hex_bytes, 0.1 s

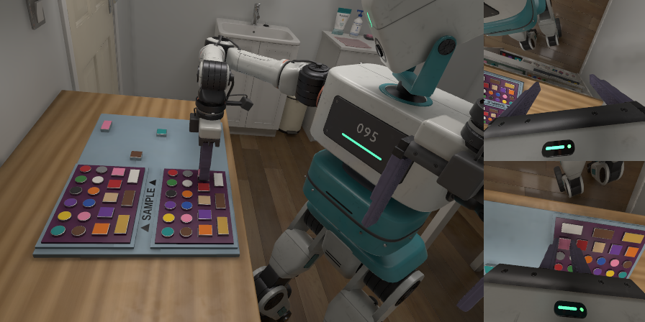R -21 517 663, 0 100 0, 12 0 -99, 29. L 270 297 262, 0 100 0, 56 0 -83, 128. Base. Camera 562, 9 58 81, 99 -15 0

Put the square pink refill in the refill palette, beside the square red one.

800804834800800800D5F800800800800800800000800800800
